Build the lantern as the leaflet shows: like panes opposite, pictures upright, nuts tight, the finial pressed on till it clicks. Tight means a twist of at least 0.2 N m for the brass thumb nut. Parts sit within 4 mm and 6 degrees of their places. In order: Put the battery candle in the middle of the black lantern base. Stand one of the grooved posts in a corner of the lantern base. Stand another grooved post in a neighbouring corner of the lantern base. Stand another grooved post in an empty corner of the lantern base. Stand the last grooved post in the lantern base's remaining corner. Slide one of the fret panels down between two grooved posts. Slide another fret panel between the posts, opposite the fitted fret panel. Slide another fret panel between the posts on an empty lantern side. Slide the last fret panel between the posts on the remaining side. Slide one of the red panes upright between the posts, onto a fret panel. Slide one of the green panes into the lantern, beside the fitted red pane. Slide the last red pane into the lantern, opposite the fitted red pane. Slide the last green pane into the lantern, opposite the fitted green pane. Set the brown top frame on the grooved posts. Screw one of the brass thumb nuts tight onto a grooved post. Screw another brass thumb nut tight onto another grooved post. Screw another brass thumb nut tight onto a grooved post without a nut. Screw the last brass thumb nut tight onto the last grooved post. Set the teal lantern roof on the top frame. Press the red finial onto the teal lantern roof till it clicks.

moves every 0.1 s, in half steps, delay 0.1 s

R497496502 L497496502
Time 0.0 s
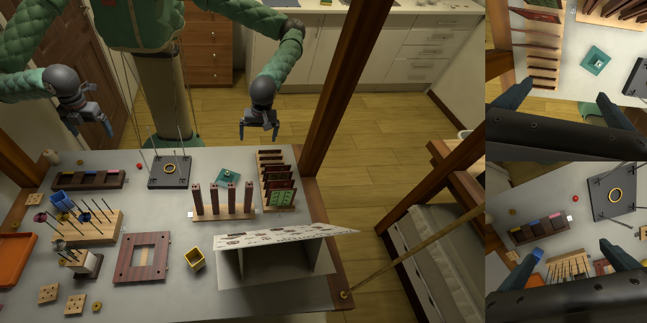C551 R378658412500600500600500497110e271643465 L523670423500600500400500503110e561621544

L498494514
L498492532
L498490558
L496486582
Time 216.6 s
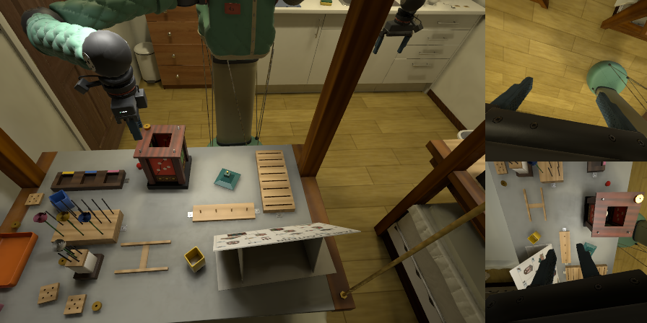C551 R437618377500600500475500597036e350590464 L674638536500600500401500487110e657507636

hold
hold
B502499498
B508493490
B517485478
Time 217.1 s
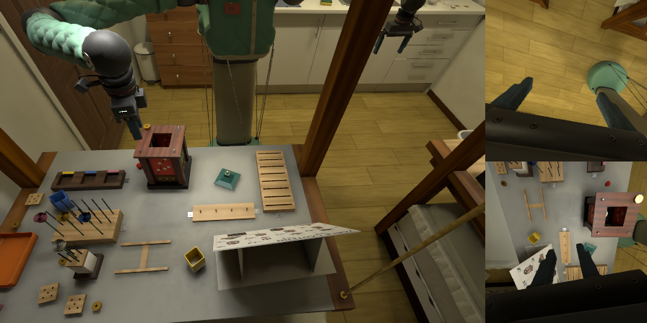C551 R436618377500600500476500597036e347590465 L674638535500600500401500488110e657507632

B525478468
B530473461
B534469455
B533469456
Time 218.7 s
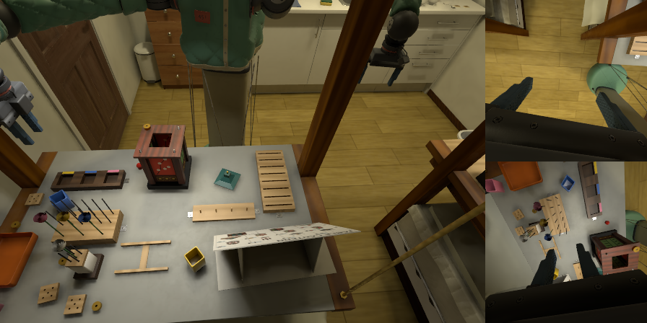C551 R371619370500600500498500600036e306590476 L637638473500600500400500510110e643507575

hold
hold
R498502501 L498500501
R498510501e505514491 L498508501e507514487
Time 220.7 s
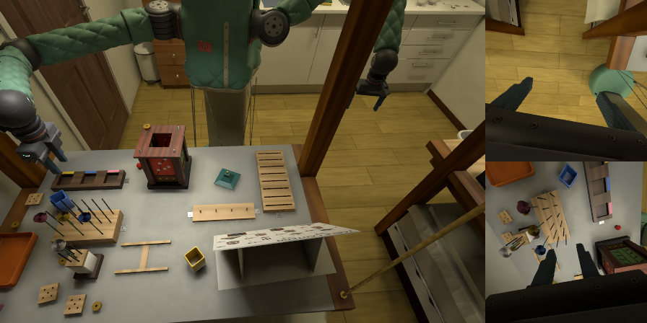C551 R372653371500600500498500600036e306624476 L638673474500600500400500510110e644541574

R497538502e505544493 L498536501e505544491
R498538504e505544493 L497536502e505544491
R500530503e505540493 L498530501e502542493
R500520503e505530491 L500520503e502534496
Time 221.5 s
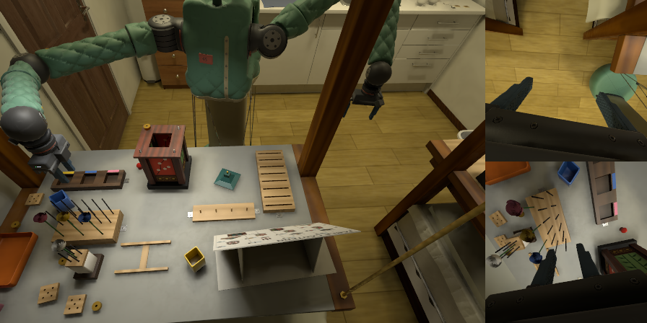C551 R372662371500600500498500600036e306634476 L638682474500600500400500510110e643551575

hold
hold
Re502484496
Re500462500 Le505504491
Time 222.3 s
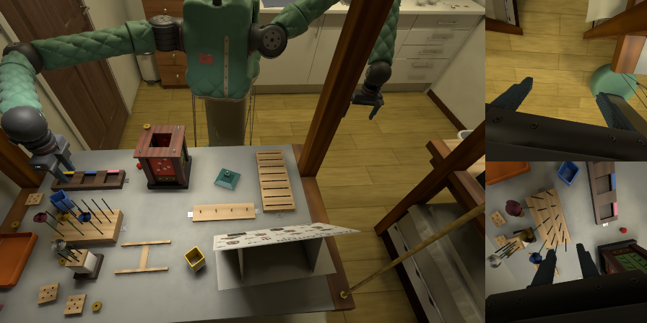C551 R372663371500600500497500600036e305622477 L638682474500600500400500510110e643551575

Re506454498
Re508454497
Re507452499
Re510450497
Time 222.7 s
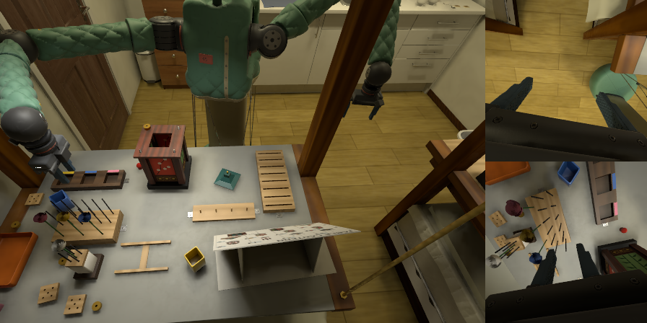C551 R372663371500600500498500600036e305611479 L638682474500600500400500510110e643551575

Re512452496
Re512452498
Re515448496
Re518448494
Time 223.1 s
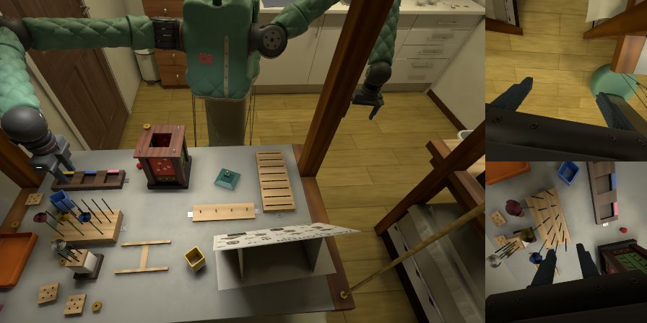C551 R372663371500600500498500600036e307600480 L638682474500600500400500510110e643551575

Re518450496
Re521450494
Re522448493
Re525446493
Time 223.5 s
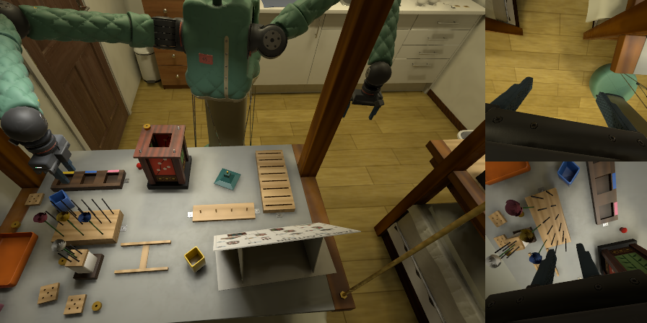C551 R372663371500600500498500600036e310589480 L638682474500600500400500510110e643551575

Re527446492
Re529448492
Re533446490
Re533450490
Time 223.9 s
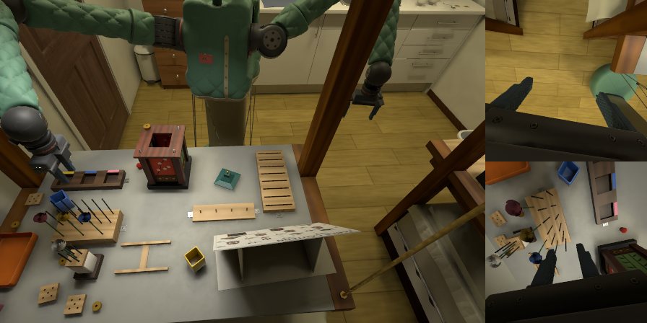C551 R372663371500600500498500600036e315578481 L638683474500600500400500510110e643551575

hold
Re513488490
hold
L497496502
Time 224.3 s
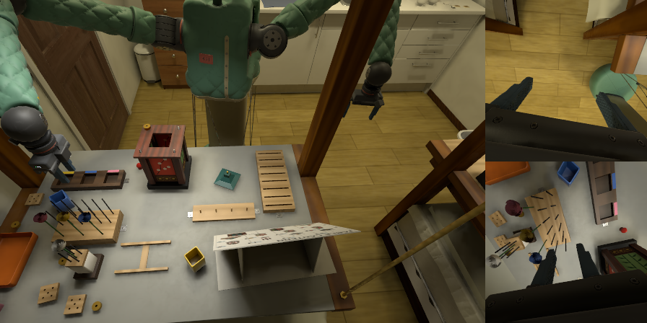C551 R372663371500600500498500600036e318573481 L638682474500600500400500510110e643551575

hold
R498498501500500500503
R494500489e505516481
R486502470504500499500e505536465
R476506445507502499500e509560444
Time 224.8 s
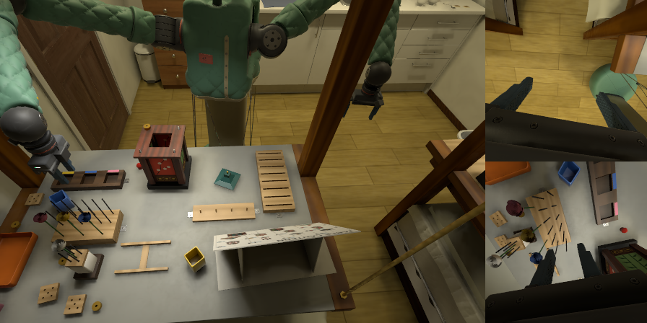C551 R371663369500600500498500600039e318576478 L638683474500600500400500510110e643551575

R465508421511504501500e517582422
R459514407513504500500e534576411
R458514406513504500500
R462514407513504500500
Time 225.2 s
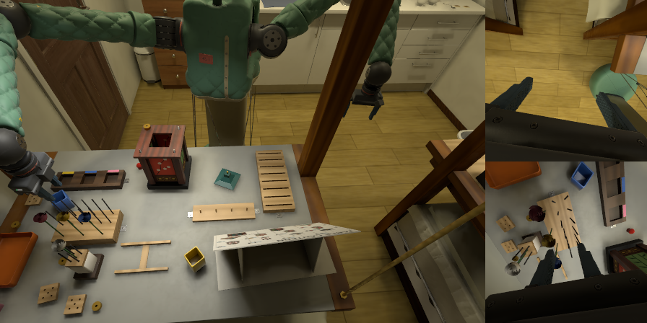C551 R365666352500600509500491600039e324589462 L638682473500600500400500510110e644551575

R464518409510504500500
R467532416510502500500
R466552422508502501500
R475576443506502501500
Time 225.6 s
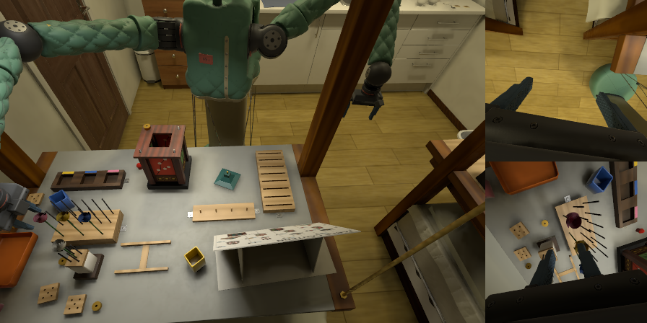C551 R358671333501598519502481598039e339599445 L638683474500600500400500510110e643551575

R484594470
R490602490501500502500
R494604499
R498606501
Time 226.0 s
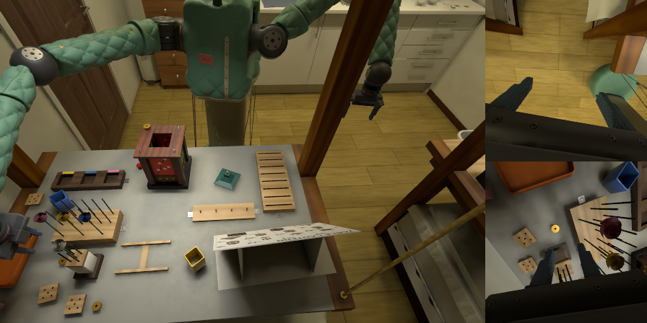C551 R355692326501598522503478598039e345612438 L638682474500600500400500510110e643551576

R500606503e524564479
R500590503e525556477
R500566503e524544481
R500536503
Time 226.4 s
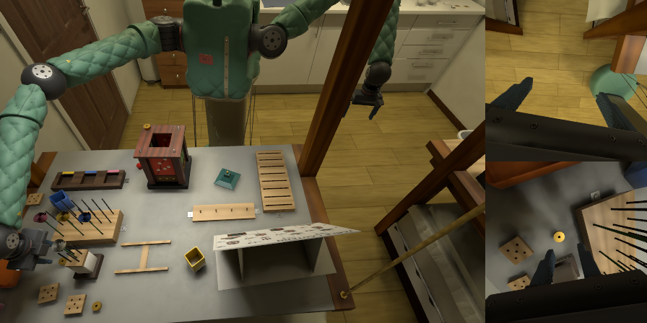C551 R355712326500598522503478598039e347622436 L638683474500600500400500510110e643551576

R498514504
hold
hold
hold
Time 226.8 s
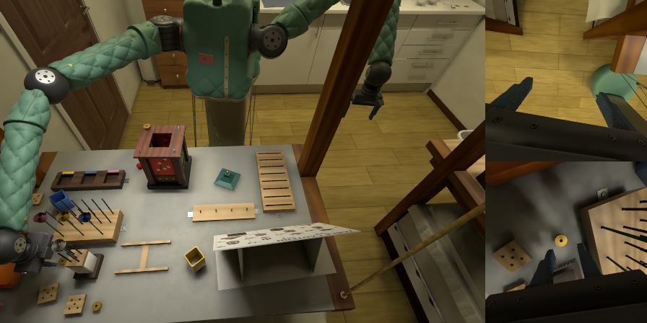C551 R355716326500598521503479598039e347623435 L638682474500600500400500510110e643551576

hold
hold
R497498502
hold
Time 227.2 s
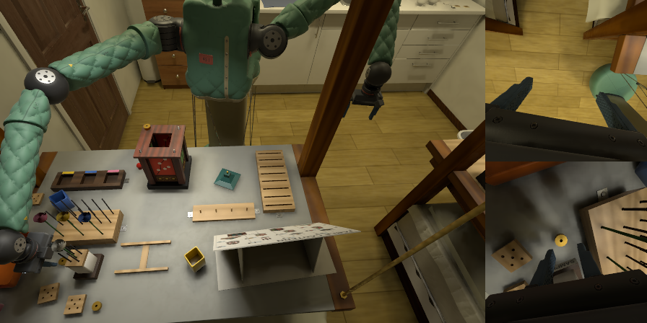C551 R355716326500598521503479598039e347623435 L638683474500600500400500510110e643551575

hold
R498500504
R495512504
R492526503499500498500
R492538503
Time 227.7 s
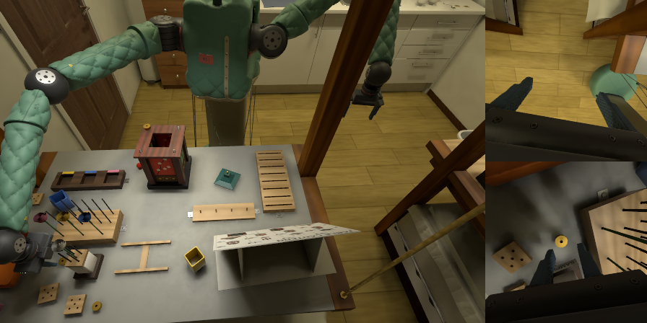C551 R354718326500598521503479598039e347625435 L638682474500600500400500510110e643551575

R495544504
R497540502
R500532503
R500516503
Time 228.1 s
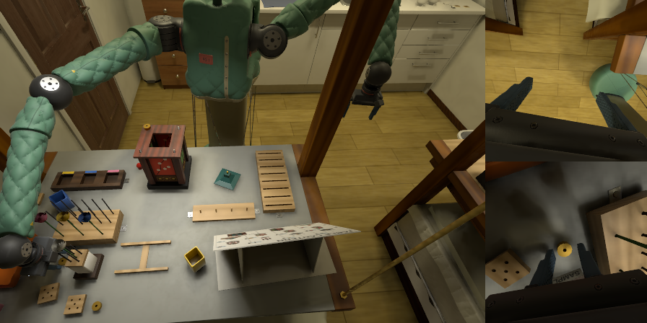C551 R353727326501598521503479598039e348630434 L638682474500600500400500510110e643551575

hold
hold
hold
R500498503500500500471
hold
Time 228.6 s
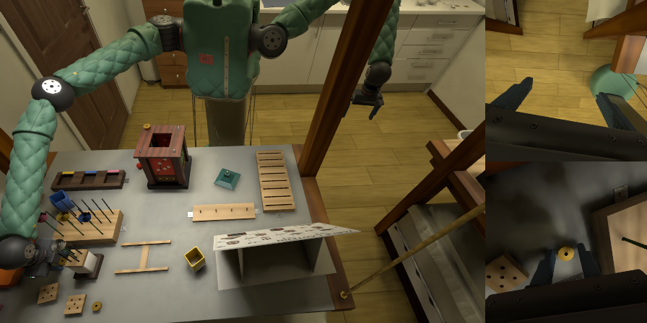C551 R354729326501598521503479598039e348631434 L638682474500600500400500510110e643551576

hold
hold
hold
hold
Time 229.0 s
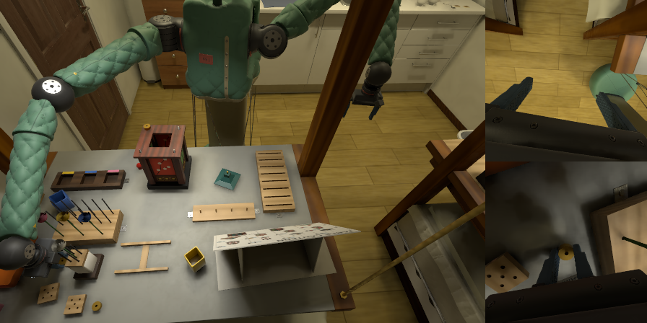C551 R354728326501598521503479598025e348631434 L638682474500600500400500510110e643551575

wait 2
R498478504
R498456504
R497424502
R498402504
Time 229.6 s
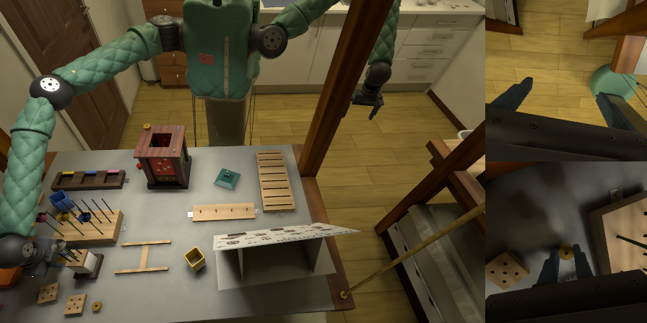C551 R354723326501598521503479598025e346626436 L638682474500600500400500510110e643551576

R500386503
R500386503
R498384501
R497386502e513450500
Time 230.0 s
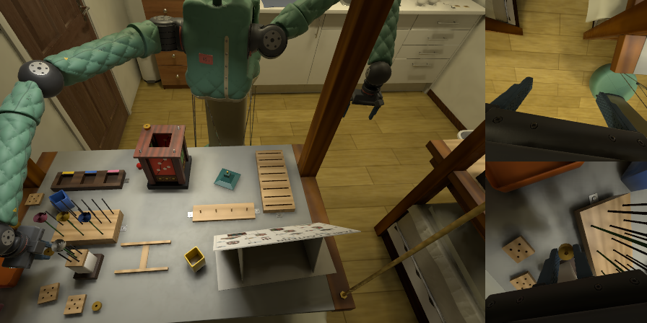C551 R354700326501598520503480598025e344614439 L638682474500600500400500510110e643551576

R498384504500498500500
R503384510500492500500
R517396528500476500500
R530410545497458500500
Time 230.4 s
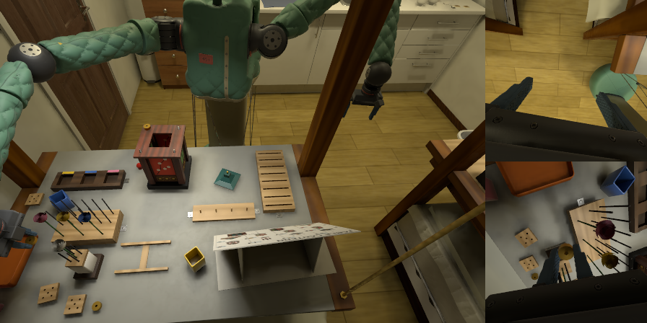C551 R354677327500598520498480598025e342601443 L638683474500600500400500510110e643551575

R544438562497440500500
R550466573497428500500
R557486578498422497500
R557494575498422497500e467482539
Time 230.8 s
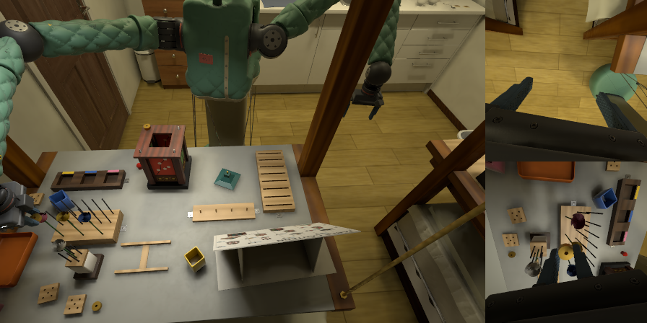C551 R364666340491598515455482588025e332591454 L638682474500600500400500510110e643551575

R560496575498422497500e470484536
R561496577499420496500e471492534
R562496578499420496500e469498535
R561498577499422496500e472502530
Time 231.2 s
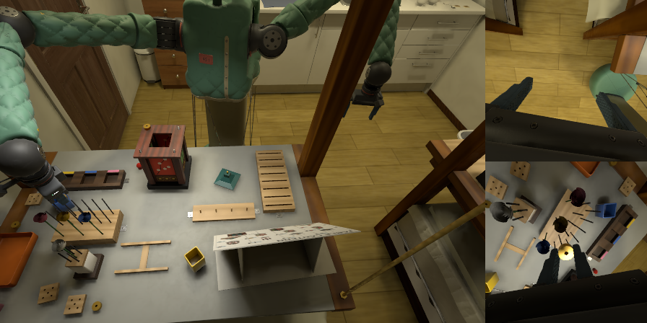C551 R377665356486599507415485550025e324588463 L638682474500600500400500510110e643551575

R562496578499422496500e474502528
R561494577501422494500e477504526
R562496578501420494500e479506525
R560496575502422496500
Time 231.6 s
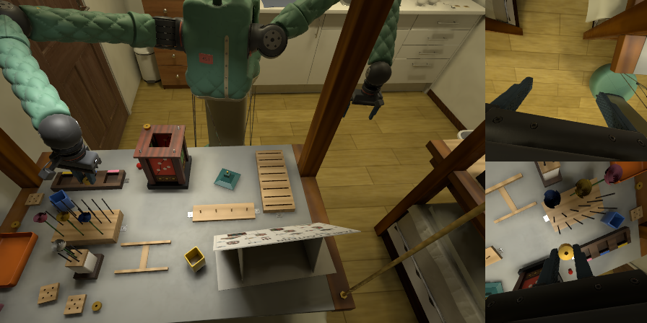C551 R390665372487599499401487495025e317588471 L638683474500600500400500510110e643551575

R562496576502422496500
R561496577503424495500
R562496578503422495500e490506510
R563496580505422496500e495500507
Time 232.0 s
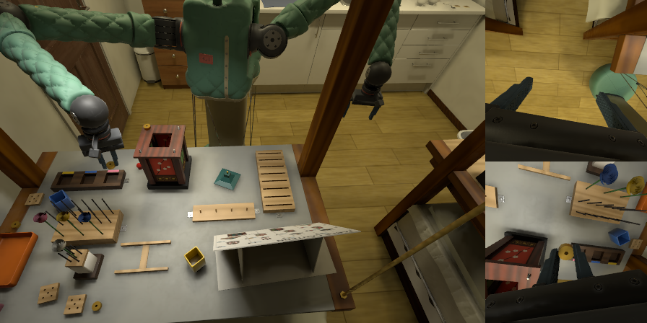C551 R403664388492599494419490442025e314590475 L638682474500600500400500510110e643551575

R563494580505422496500e497504502
R561494577505424496500e499508498
R559496578503422498500e502508493
R561496580504422499500e504504489
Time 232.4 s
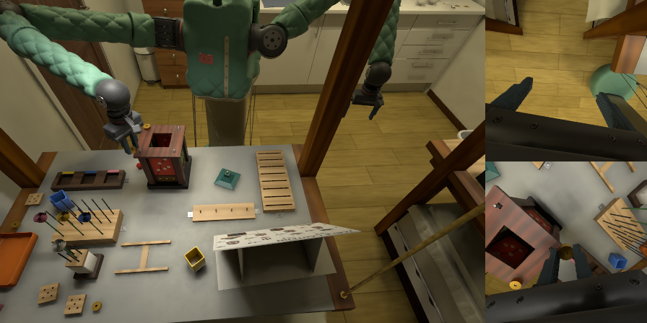C551 R416664404497600493463493407025e313590476 L638682474500600500400500510110e643551575

R563496583504422499500e512500483
R565498581506422498500e514502479
R562498578506424501500e519500472
R561498580506422501500e525500467
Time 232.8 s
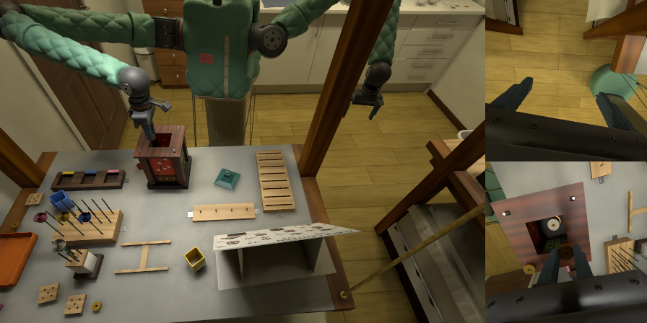C551 R429663421501600496520496402025e315590473 L638683474500600500400500510110e644551575

R559498578506424501500e528494465
R557498578504424502500e533494461
R547498565504438502500e530498464
R533498545503458500500e524498473
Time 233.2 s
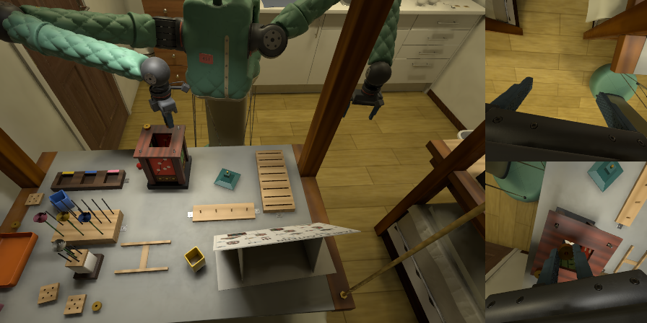C551 R442663437500600499569499427025e321588466 L638682474500600500400500510110e643551575

R516500523502478499500
hold
R497498502
hold
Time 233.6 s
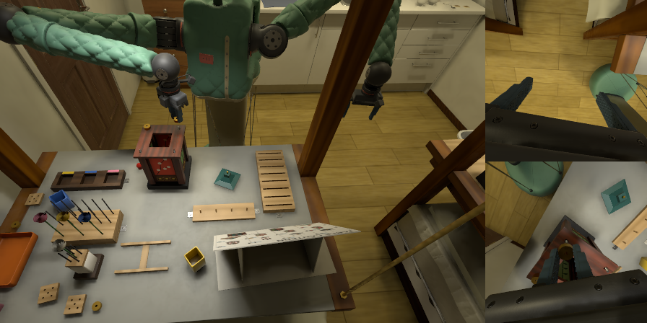C551 R445664441500600500578500438025e322588465 L638682474500600500400500510110e643551575

hold
R500494503495500497500
R497492502491500492500
R495494504492500493500
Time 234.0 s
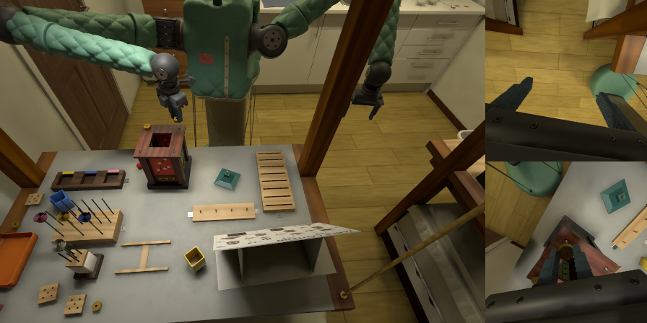C551 R445663441502600498578497438025e321588466 L638683474500600500400500510110e643551575

hold
R498498501499500498500
hold
R500500503
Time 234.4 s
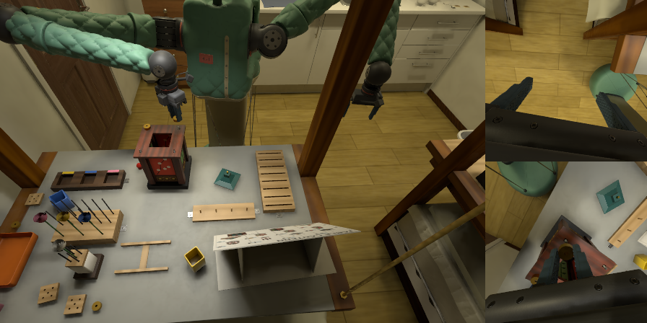C551 R445663441505600495578493438025e320589467 L638682474500600500400500510110e643551575

R500510503
R500522503
R500528503
R500526503
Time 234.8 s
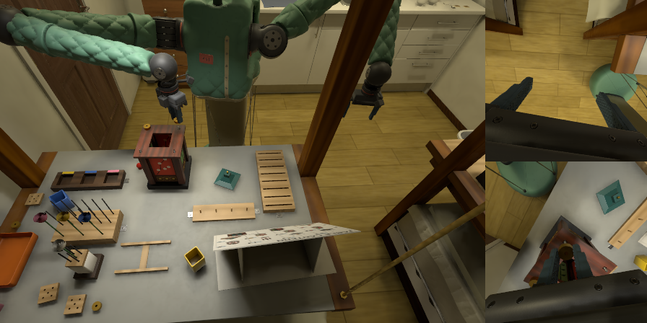C551 R445666441505600495578493438025e320591466 L638682474500600500400500510110e643551575

R500516503
R500508503
R500504503
R497504502e505498496
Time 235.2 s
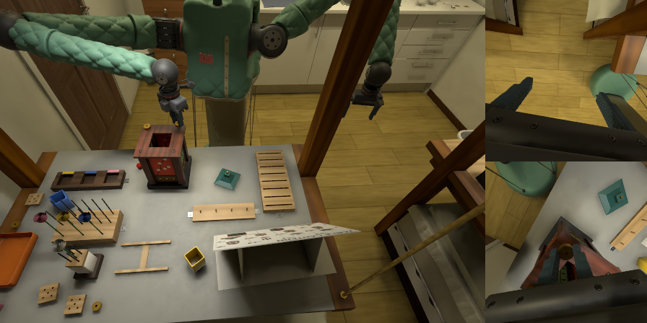C551 R445670441505600495578493438025e321593464 L638682474500600500400500510110e643551575

R497506502
R497510502
R498512501
hold
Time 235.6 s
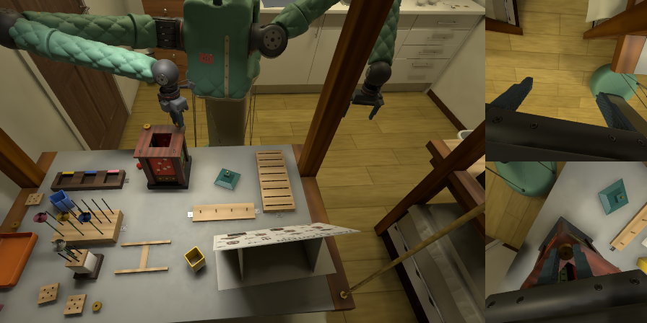C551 R445670441505600495578493438025e321592465 L638682474500600500400500510110e644551575

hold
R498498501
R498486501
R498472501
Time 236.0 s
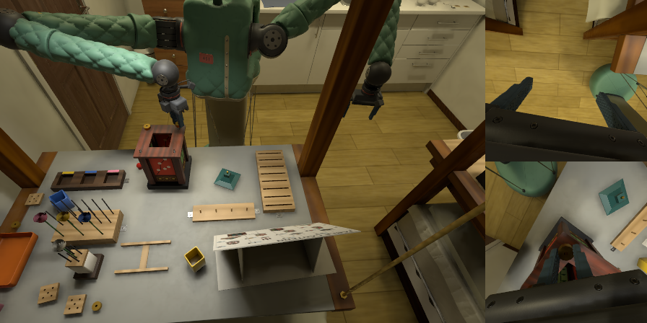C551 R445670441505600495578493438024e321592465 L638683474500600500400500510110e644551575

R498464504
R498466504
R498470504
R498480501
